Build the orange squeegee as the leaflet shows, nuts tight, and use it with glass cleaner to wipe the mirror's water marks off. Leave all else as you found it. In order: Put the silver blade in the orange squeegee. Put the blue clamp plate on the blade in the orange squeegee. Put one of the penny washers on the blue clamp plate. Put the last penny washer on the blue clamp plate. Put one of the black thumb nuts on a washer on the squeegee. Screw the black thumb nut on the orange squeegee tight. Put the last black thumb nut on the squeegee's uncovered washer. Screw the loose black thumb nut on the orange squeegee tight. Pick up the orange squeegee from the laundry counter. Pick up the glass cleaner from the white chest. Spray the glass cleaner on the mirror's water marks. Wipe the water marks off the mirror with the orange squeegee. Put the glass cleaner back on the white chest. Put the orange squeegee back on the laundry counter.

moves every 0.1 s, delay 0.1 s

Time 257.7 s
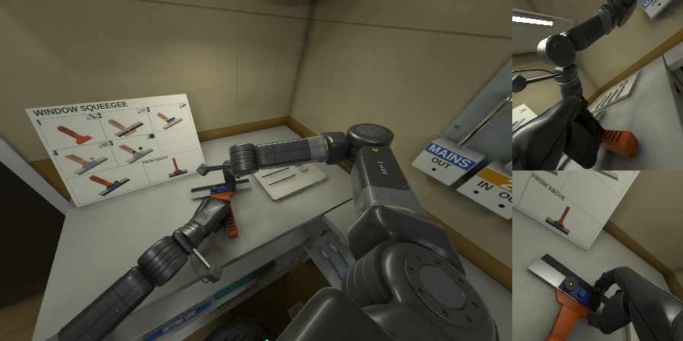C542 R485615357501600500452501588032t515523624i524570625m507570625r490540564l478539558e575553336 L487615326529578555462562431000t521456580i517452624m506456574r490460566l478461560e411611228 E461536

R500499500500480501500t500511500i500490500m500492500
Ri500489500m500489500
R498499499500500500500t500502500i499498500m500499500 Li504518491
Rt502514494i498494497m499495496r500500498l500500498
R500500499500500500500t504532485i497486493m499487492r500500497
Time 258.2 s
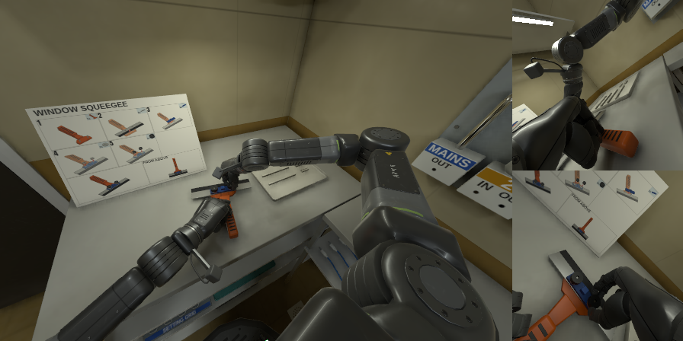C542 R485614357500600500438500579021t515529625i524565626m507565626r490540566l479539560e579553335 L487615326529578555463562431000t521456580i517451625m506456574r490460566l478461560e411611228 E461536

Rt506540478i497480491m499481490l501500497 Li505519491
R499499500500501500500t505538480r500500497 Li505520490
R499498500500511500500t505539479i497477491m499480491r500500497l501501498
R499498500500527500500l501501498e481497508
R499499500500539500500r500500497l500500498 Li505521490
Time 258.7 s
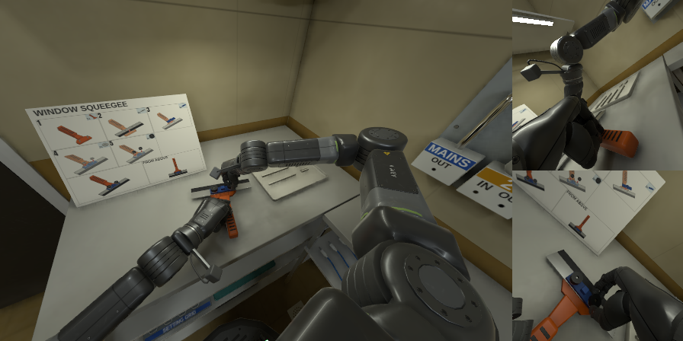C542 R485615357500600500447500585016t513533623i523564624m506564624r490540561l479540556e578553335 L487615326529578555463563432000t521456580i517451625m506456574r490460566l478461560e411611228 E461536

R499499501500543500500t509539479i497479492m500479490l500500498
R500499501500544500500
R500498500500544499500t517539479i497483493m498477489r500501498l500501498e458501510 L498516499
R500498500501535499500
R499498499501519499500t522538479i496483493r500501498l500501498
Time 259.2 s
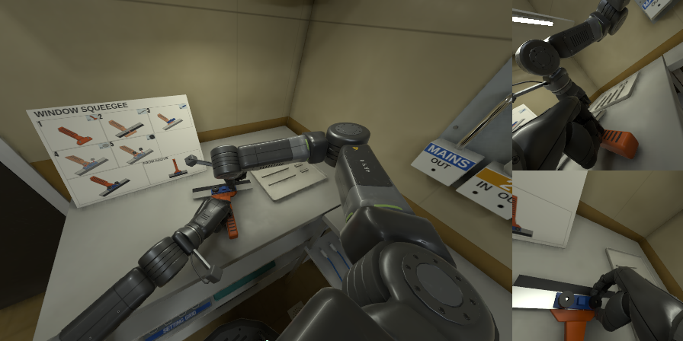C542 R485615357500600500519500598012t503535621i525560624m504563624r490540558l479541553e560555341 L487616326530578555463563432000t521456580i517452624m506456574r490460566l478461560e411611228 E461536

Ri495481492m503485492r499501499
Rt523537479i495480491m505488493l500501499 Li505520490
Ri495477489m505489494r499501499
Rt510531482i497479491m501491496r500502499
Rt503520489i498484494m500492498
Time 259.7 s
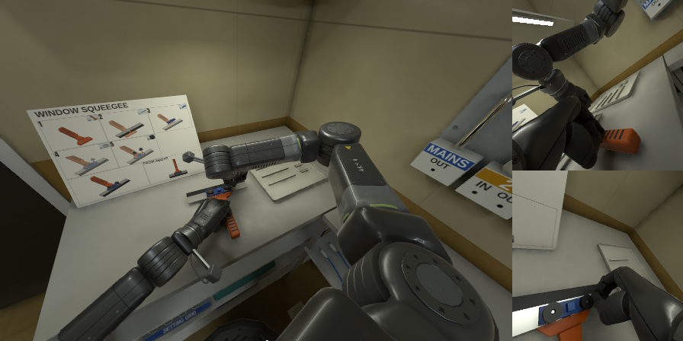C542 R486615357501600501529499596000t517553616i522555622m505549618r490542556l478542551e555555342 L487616327529578555463563432000t521456580i517453624m506456574r490460566l478461560e411611228 E461536

Rt503516491i499486495m500495499r500501500 Li504518491
Rt502498501i502495498m501506503r500498503l500500502
Rt499476507i501511501m501520505r500499505l501497505
Rt498467508i501516502m501524506r500498506l501497507
Rt498467508 Li504517491
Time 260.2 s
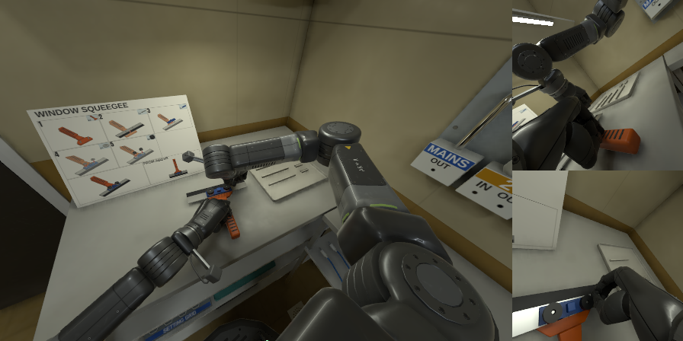C542 R486615358501600501529499596000t516549617i523562624m506559622r490541560l478540554e555555342 L487616326529578555463563432000t521456580i517453624m506456574r490460566l478461560e411611228 E461536

R498502498499499500500t500470506r500500502l500500504 Li504517492
Rt502483501r500500502l500500502
Rt501497500r500500502 Li504517492
Rt500504500r500500502 Li504516492
Rt500506500r500500502
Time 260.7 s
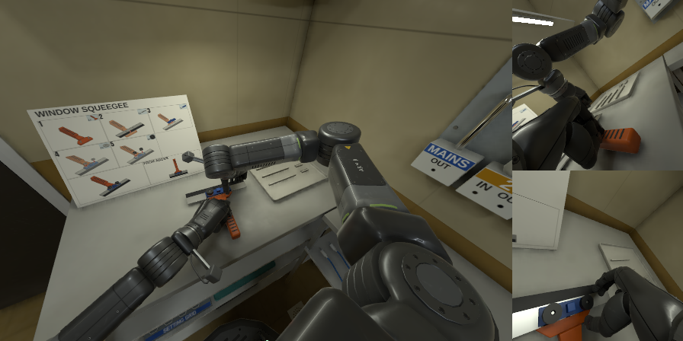C542 R485615357501600500528500596042t515516625i523573626m506573625r490541564l478539559e555555342 L487616326529578555463562431000t521456580i517454624m506456574r490460566l478461560e411611228 E461536

R500493500
R500483500 Li504515492
R500475500 L500513500i504516492
R500473499 L500507500i504517492
R500478499 L499499499
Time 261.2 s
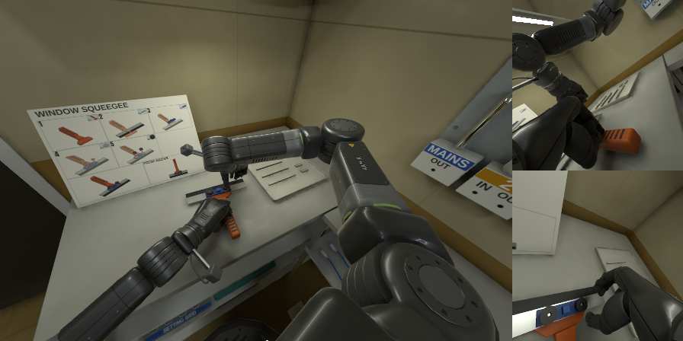C542 R485607357500600500528500596038t515520625i523573626m506573625r490541566l478539560e556552342 L487615326529579554463562431000t521456580i517454624m506456574r490460566l478461560e411610228 E461536

R499488499 L498492497
L496485492i503512494
L494477488i501505497
L493473485i499495502
R500499499 L493475485i499493503
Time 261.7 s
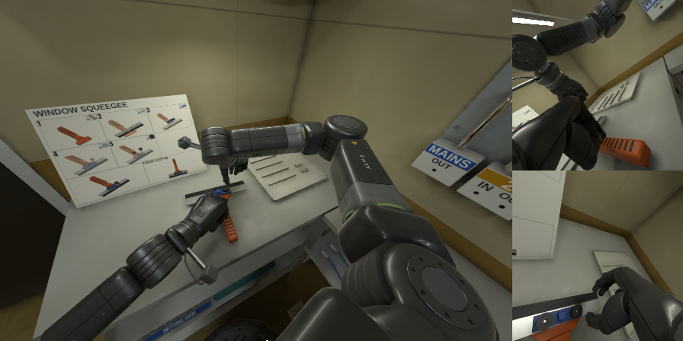C542 R485604357501600500528500596038t515520625i523573626m506573625r490541566l478539560e556551341 L485608323528580553462560430000t521457581i519463620m506456574r490460566l478461560e409608228 E461536

L494481488i499495503
L497491494i499495502
hold
hold
Li500498501
hold
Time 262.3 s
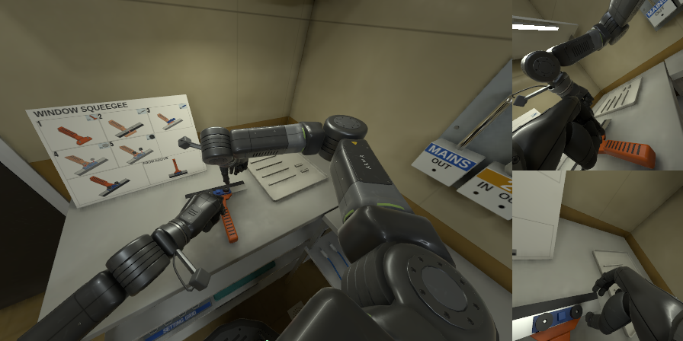C542 R485604357501600500528500596038t515520625i523573626m506573625r490541566l478539560e556551341 L484602319528580553462560430000t521456580i518455624m506456574r490460566l478461560e405605228 E461536

R500499498 L500499498
Li499498501
R501499498
hold
hold
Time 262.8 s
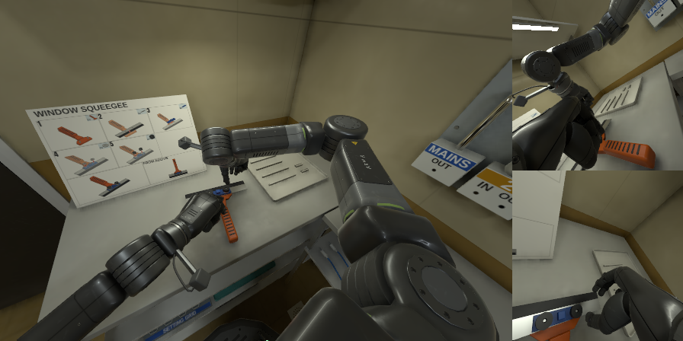C542 R486604357501600500528500596038t515520625i523573626m506573625r490541566l478539560e557551341 L484602319528580553462560430000t521456580i517452625m506456574r490460566l478461560e405605228 E461536

hold
E507506
E523519
E539532
E540533
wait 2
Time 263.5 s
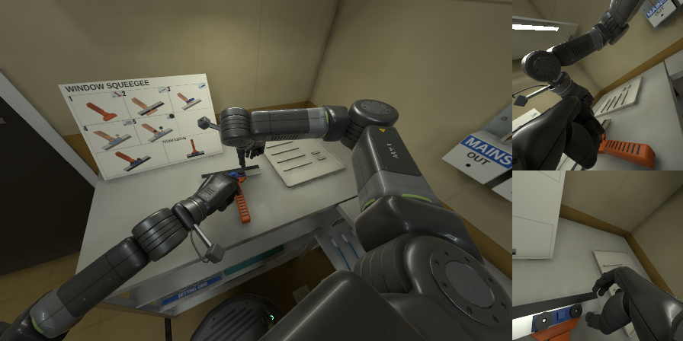C548 R501601359501600500539500592038t515520625i523573626m506573625r490541566l478539560e570548335 L494600322534580549454560435000t521456580i517452625m506456574r490460566l478461560e405603240 E468542

hold
hold
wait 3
Lt501499501i500496501
Lt512488506i498473504m499499514r500501505l500501501
Lt525473508i500440498m498475543r499494530l500502512
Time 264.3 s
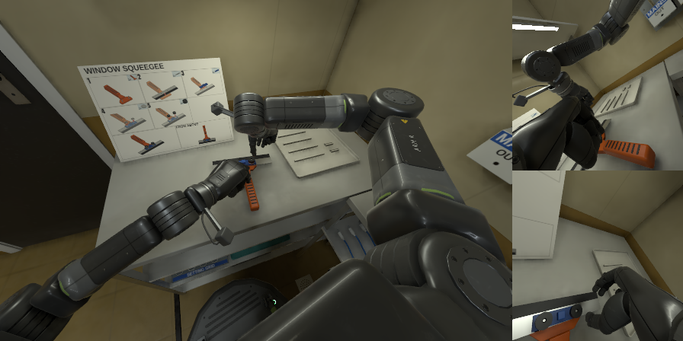C551 R507601359501600500544500590038t515520625i523573626m506573625r490541566l478539560e574548332 L499599322536580548451560437000t522455581i517449625m506457575r490460566l478461560e406602245 E471544

Lt531461503i504419478m497424546r496456553l493482538
Lt525457492i509433469m499394512r493404532l483439539
L499499498t511464484i509464475m500416484r494402499l481418512
Lt500478486i507486487l488439491
Lt496492493m501495495r500486490l496476488
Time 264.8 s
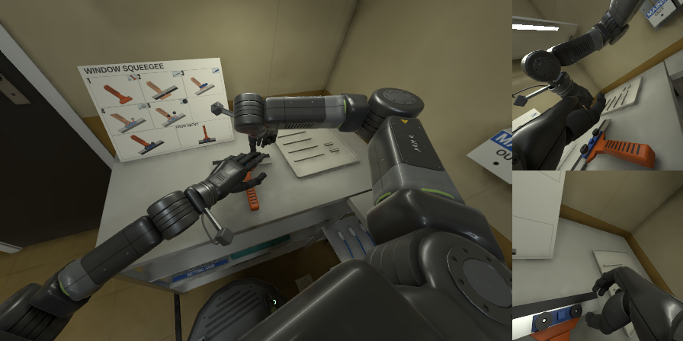C551 R507601359501600500544500590038t515520625i523573626m506573625r490541566l478539560e574548332 L499599322537580548451560437030t560405582i523363604m504357612r483376614l462408604e406602245 E471544

Lt499499500i501511506m500509508r500502502l499494495
Lt503503502i498536511m500532516r501520512l501505503
Lt505505504i497549506m500550509r503541512l505523508
L500499499t507506503i498543494m501549499r503550502l508539505
Lm501534491r502540494l507536498
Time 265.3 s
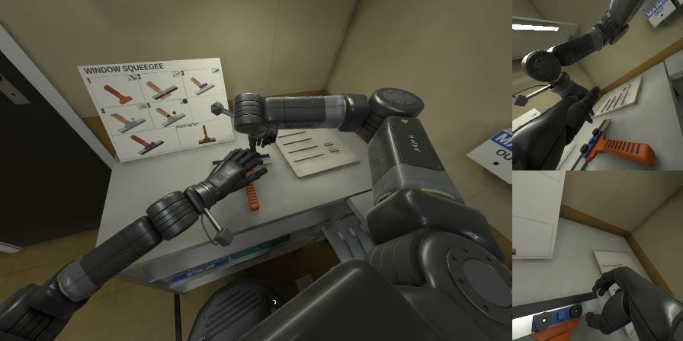C551 R507601359501600500544500590038t515520625i523573626m506573625r490541566l478539560e574548332 L499599322536580548451560437000t560400578i524404612m504392619r485390614l462398598e406602245 E471544

Lm500516494r501520494l504523494
Lt501502501i500503499r501508497
Lr500504498l501505497
R498498497500496500500t500496500i500505500m500505500 L495496496r500502498l501503498e492494500
R496496492500489500500t500494500i500507500m500507500e507495498 L486490489500502500500e481487496
